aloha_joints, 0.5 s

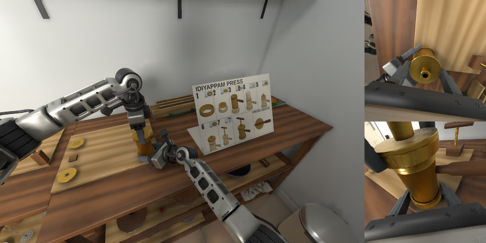R joints 28 -11 -40 68 -129 41 -45, 483 215 28, 31 86 -41, 94 -34 0, 69. L joints 70 42 -63 93 -105 104 161, 484 219 129, 0 1 -100, 91 42 1, 70. Torso joints 394. Base. Camera 126 12 480, 79 11 -61, 14 -99 0
[1.218, 0.726, -1.098, 1.621, -1.837, 1.810, 2.805, 0.63, 0.492, -0.193, -0.705, 1.194, -2.252, 0.720, -0.789, 0.63, 0.394, 0.000, 0.000, 0.000]

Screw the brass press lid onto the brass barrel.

[1.221, 0.732, -1.123, 1.618, -1.833, 1.783, 2.505, 0.54, 0.492, -0.193, -0.705, 1.193, -2.252, 0.720, -0.789, 0.54, 0.394, 0.000, 0.000, 0.000]
